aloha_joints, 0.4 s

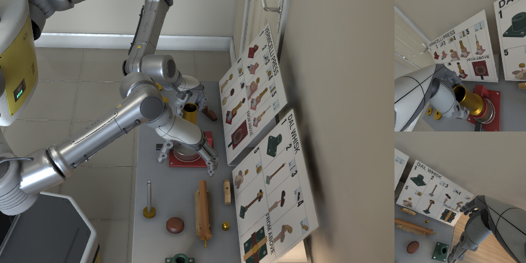R joints 76 72 -45 92 -105 84 -145, 663 -301 343, 0 0 -100, 100 0 0, 104, tips 9 -10 133, 25 112 135, 7 113 135, -11 113 131. L joints 104 37 -98 114 80 -96 150, 611 66 180, 0 0 -100, -60 -80 0, 52, tips 13 -17 134, 25 -84 135, 6 -84 135, -11 -44 71. Torso joints 678. Camera 816 -1324 1397, -9 73 -68, 98 17 5
[1.818, 0.650, -1.717, 1.997, 1.398, -1.678, 2.615, 0.50, 0.013, -0.017, 0.134, 0.025, -0.084, 0.135, 0.006, -0.084, 0.135, -0.011, -0.044, 0.071, 1.328, 1.265, -0.784, 1.607, -1.824, 1.460, -2.525, 1.00, 0.009, -0.010, 0.133, 0.025, 0.112, 0.135, 0.007, 0.113, 0.135, -0.011, 0.113, 0.131, 0.678]

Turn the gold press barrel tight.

[1.818, 0.651, -1.718, 1.996, 1.393, -1.675, 2.604, 0.39, 0.014, -0.023, 0.134, 0.025, -0.078, 0.135, 0.007, -0.078, 0.135, -0.011, -0.044, 0.070, 1.328, 1.265, -0.784, 1.607, -1.824, 1.460, -2.525, 1.00, 0.009, -0.010, 0.133, 0.025, 0.112, 0.135, 0.007, 0.113, 0.135, -0.011, 0.113, 0.131, 0.678]
